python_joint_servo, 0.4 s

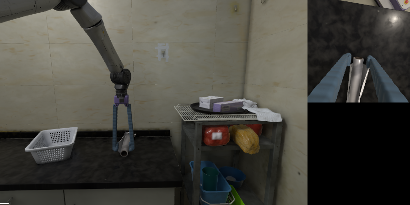R joints 70 55 85 2 38 151, 313 -764 66, 3 -2 -100, 68 73 1, 62. Torso joints 208. Camera -461 -223 489, 69 -71 -17, -72 -69 -1
arm.servo_j([1.227, 0.959, 1.485, 0.033, 0.670, 2.641])
arm.gripper.move(0.062)
torso.move(0.208)

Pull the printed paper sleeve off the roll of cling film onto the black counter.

arm.servo_j([1.223, 1.006, 1.460, 0.034, 0.649, 2.644])
